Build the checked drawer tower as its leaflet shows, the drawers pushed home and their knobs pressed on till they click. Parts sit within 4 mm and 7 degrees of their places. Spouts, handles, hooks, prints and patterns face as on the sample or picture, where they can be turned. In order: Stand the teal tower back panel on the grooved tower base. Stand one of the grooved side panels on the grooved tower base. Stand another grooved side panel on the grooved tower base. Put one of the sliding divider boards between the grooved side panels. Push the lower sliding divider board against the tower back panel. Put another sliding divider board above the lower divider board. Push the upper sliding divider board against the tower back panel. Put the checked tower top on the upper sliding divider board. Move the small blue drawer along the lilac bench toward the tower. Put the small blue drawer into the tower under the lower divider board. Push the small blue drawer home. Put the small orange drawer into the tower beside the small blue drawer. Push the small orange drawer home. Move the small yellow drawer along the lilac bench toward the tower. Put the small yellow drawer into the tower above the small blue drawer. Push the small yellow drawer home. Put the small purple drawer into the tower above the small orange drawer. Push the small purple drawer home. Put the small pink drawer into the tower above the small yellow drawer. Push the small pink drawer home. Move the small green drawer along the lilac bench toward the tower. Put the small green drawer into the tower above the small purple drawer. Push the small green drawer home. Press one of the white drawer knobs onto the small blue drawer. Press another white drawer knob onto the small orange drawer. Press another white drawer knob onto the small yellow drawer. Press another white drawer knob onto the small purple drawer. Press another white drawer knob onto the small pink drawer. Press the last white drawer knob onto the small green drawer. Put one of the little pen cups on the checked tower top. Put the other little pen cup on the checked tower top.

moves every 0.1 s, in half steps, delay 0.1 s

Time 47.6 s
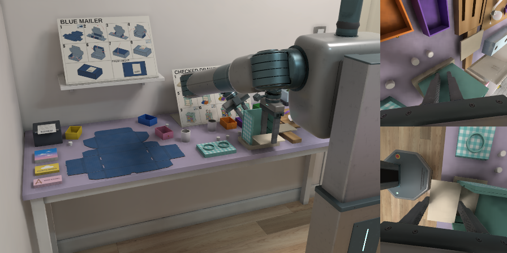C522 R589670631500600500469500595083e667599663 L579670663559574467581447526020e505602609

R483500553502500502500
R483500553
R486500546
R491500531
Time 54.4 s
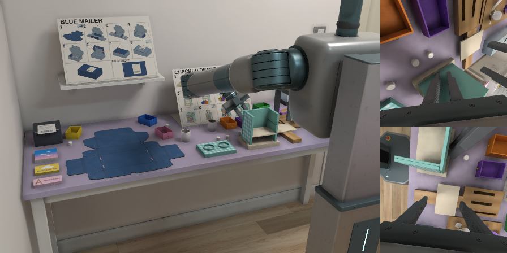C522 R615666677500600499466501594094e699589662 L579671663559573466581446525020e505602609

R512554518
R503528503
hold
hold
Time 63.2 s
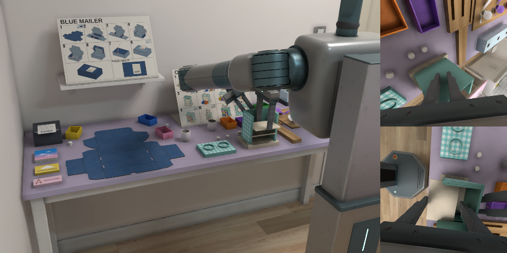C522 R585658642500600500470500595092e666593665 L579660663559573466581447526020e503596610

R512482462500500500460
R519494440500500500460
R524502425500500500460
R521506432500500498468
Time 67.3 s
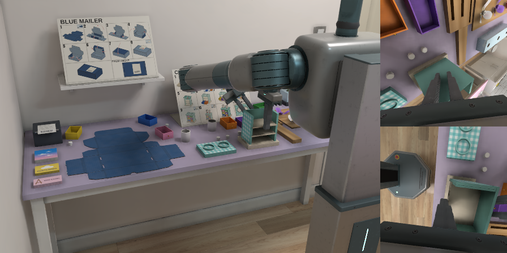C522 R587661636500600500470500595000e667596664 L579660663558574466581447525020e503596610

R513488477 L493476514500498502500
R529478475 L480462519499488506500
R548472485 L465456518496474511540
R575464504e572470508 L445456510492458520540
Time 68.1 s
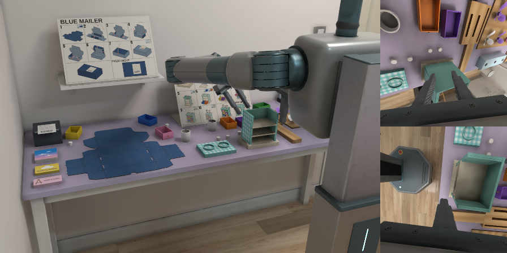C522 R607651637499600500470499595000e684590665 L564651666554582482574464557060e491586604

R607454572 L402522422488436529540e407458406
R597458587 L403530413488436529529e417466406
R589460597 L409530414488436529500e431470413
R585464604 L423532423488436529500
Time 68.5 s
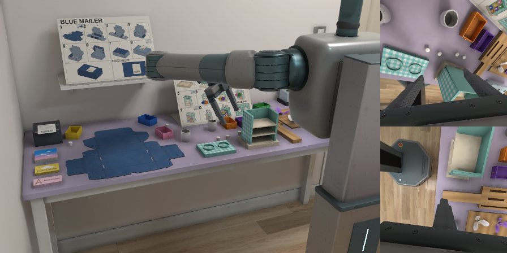C522 R625644651499600500470500595000e707582661 L547655652543590495551480584116e473578588

R583464606 L439534432488436529500
R583466606 L456538440489436531500
R583466604 L467538444487436532500
R582470598 L476538448487436532500
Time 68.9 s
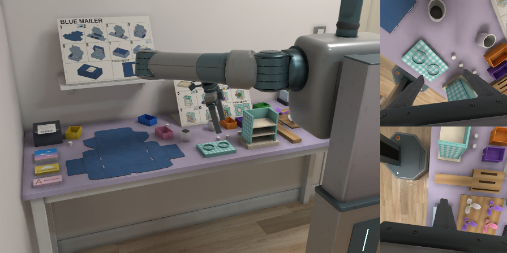C522 R640638669500600499470500595000e722576656 L536661641526597503518492598116e466574576

R575474588 L478540448489436531500
R558480567 L483544451490438529500
R539486547 L484548455490444527500
R519490522 L489546468492460518500
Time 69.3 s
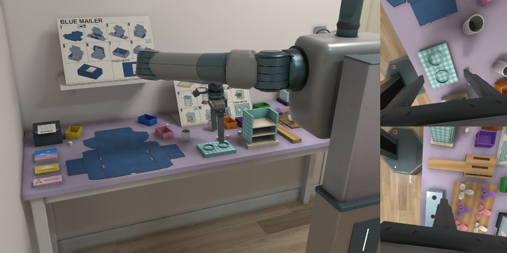C522 R652634684499600499470501595000e730573651 L533669632507600502480499598116e466575577

R508494508 L494540481496478511500
L498526492e508512510
Le506502509
L500500498
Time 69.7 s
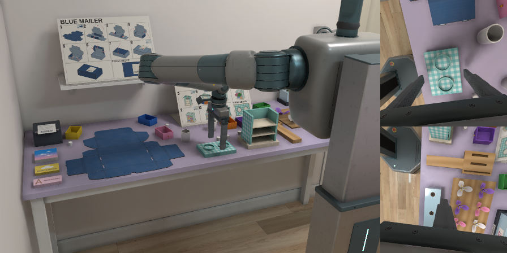C522 R654633686500600500470500595000e731572651 L531675629500600500467500594116e468579580

hold
hold
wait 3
R498498498
hold
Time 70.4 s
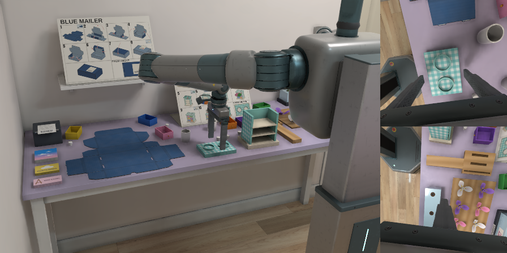C522 R654633686500600500470500595000e731573651 L531675629500600500467500594116e468578580

hold
hold
L500510500
L500524500498500498500
L500538500
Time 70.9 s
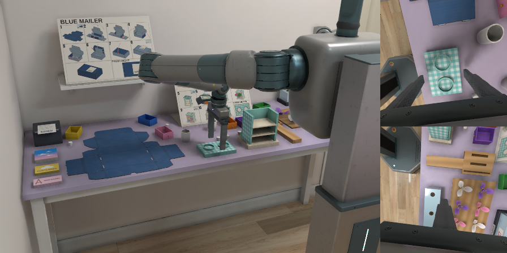C522 R653633686500600500470500595000e730573651 L531676629500600500467500594116e468578580

L500542500
L500536498
L499522496
L499510496
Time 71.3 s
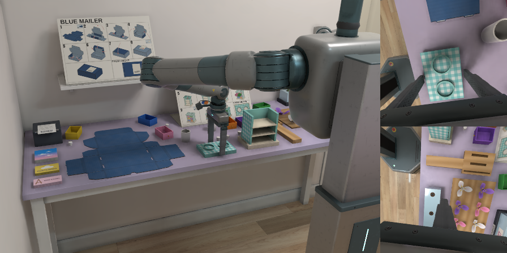C522 R653633686500600500470500595000e730573651 L531683629500600499467501594116e470583581

hold
hold
hold
L500498498502500500477
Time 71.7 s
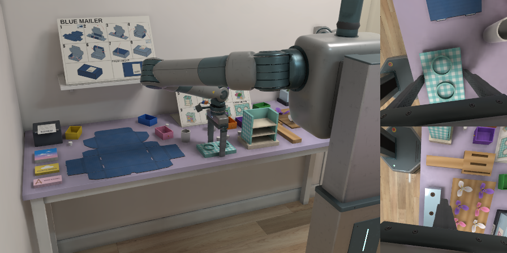C522 R653633686500600500470500595000e731573651 L531684629500600499467501594116e470584581

hold
hold
hold
hold
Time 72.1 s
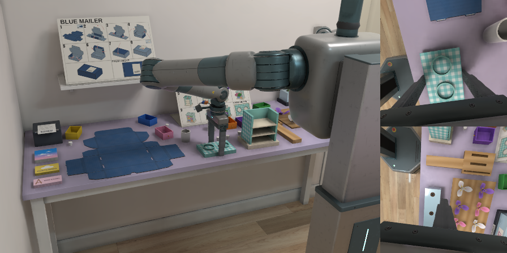C522 R653633686500600500470500595000e731573651 L531684629501600500467501594100e469584581

L500498498500500500492
hold
L500498500500500500504
hold
hold
L502498498
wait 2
L500486498
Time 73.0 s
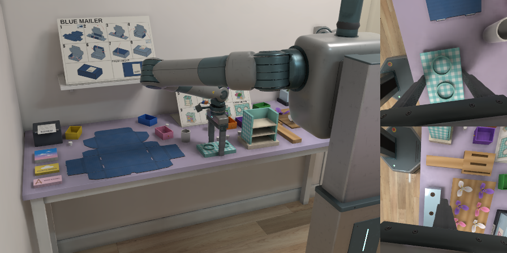C522 R653633686500600500470500595000e730573651 L531684629501600499467501594100e470584581

L500468498
L502440502
L509416504
L520392514e504438520
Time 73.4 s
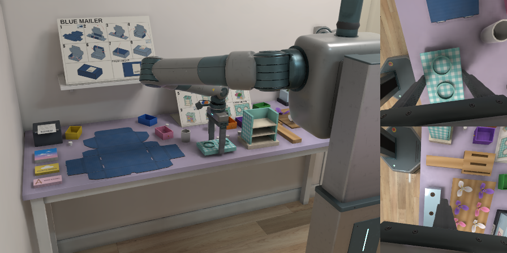C522 R653633686500600500470500595000e731573651 L531680629501600500467501594100e469581580

L529380520
L537372527
L541372528
L550378530
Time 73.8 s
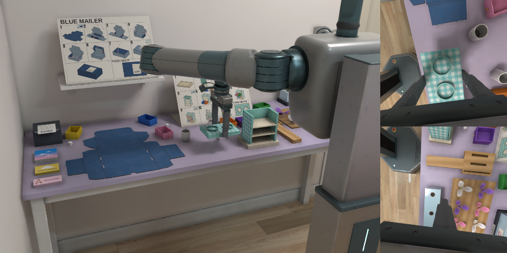C522 R653633686500600500470500595000e730573651 L536660633501600500467500594100e470570584

L565388533e546436557
L586412534500502500500
L605436538
L621468536
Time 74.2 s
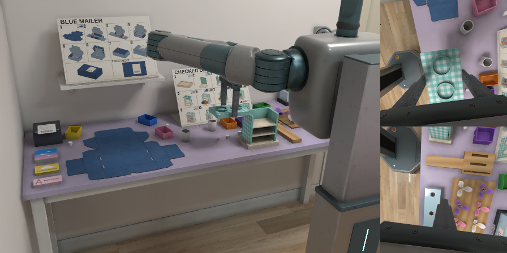C522 R653633686500600500470500595000e730573651 L546640639500600500467501594100e476559592

L627490537500502500500
L628504533e601502586
L620510530502502500500
L596516525502502500500
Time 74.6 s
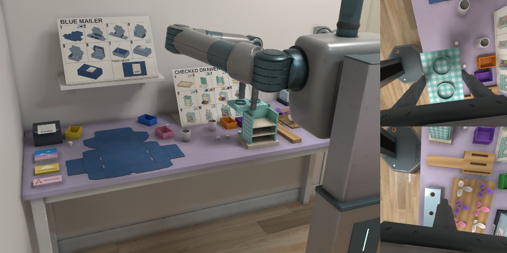C522 R653633687500600500470500595000e730573651 L568637645500600499468501595100e493557608

L568524520
L535528511
L513528503
L502520500
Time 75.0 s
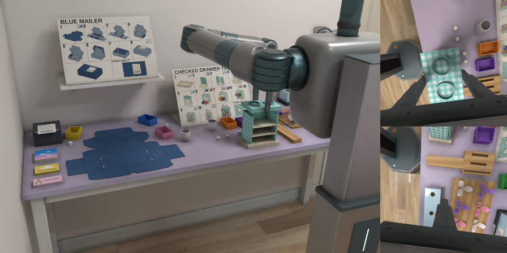C522 R654633686500600500470500595000e730572651 L582642650500600499469501595100e506560617

hold
hold
hold
hold
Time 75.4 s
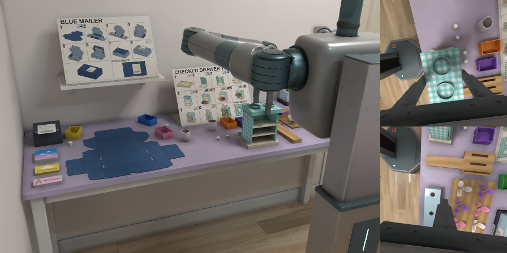C522 R653633686500600500470500595000e730572651 L582644650500600499469500595100e506561617

hold
hold
L495498497
hold
hold
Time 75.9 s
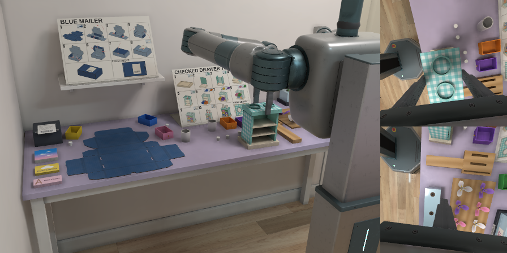C522 R653633686500600500470500595000e731572651 L582644650500600499469500595100e506561617

L497496497
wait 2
L499498496
hold
L500500498502502500500
hold
L500502498
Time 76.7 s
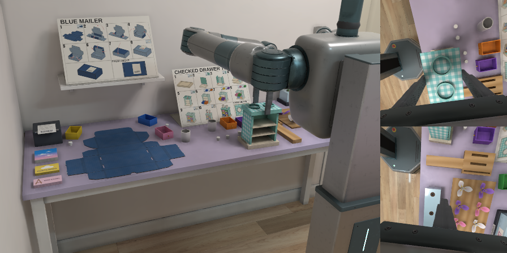C522 R653633686500600500470500595000e730572651 L582644650500600500469500595100e505561617

L500502498500500500500
L500504498
L500506498
L499506496
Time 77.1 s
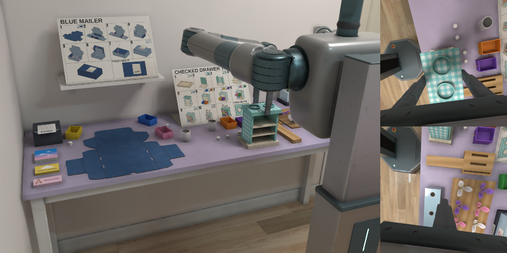C522 R653633686500600500470500595000e730572651 L582644650500600500470500595100e505562617

L499508496
L499508496
L499508496
hold
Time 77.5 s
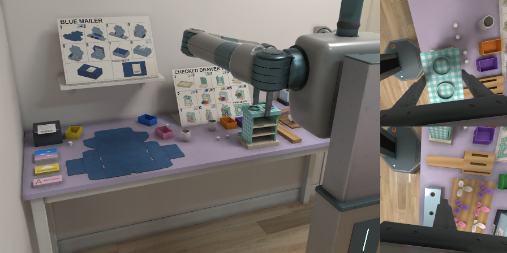C522 R653633686500600500470500595000e730572651 L582646650500600500470500595100e505563617

hold
hold
L498508498
L498516498
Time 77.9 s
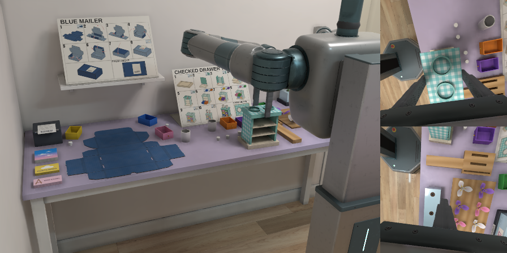C522 R653633686500600500470500595000e730572651 L582647650500600500470500595100e505564617

L498524500
L498526498500500498500
L496526501
hold
